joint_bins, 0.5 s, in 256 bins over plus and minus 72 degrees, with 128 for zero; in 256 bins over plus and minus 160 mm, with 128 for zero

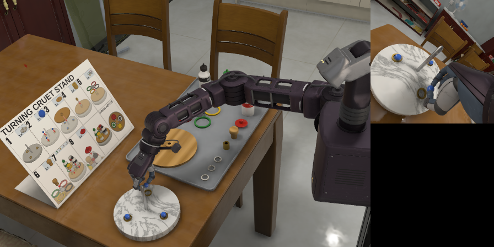R joints 84 22 -91 67 98 -49 -19, 609 1 846, 0 0 -100, 51 86 0, 5, tips 14 26 90, 15 50 91, 6 37 56, -8 35 50, -18 34 45. Torso joints 569. Base. Camera 196 894 1901, 22 -73 -65, -97 -21 -9

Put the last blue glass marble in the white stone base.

123 127 128 125 127 131 125 2 128 128 128 128 128 128 128 128 128 128 128 128 128 128 128 128 128 128 128
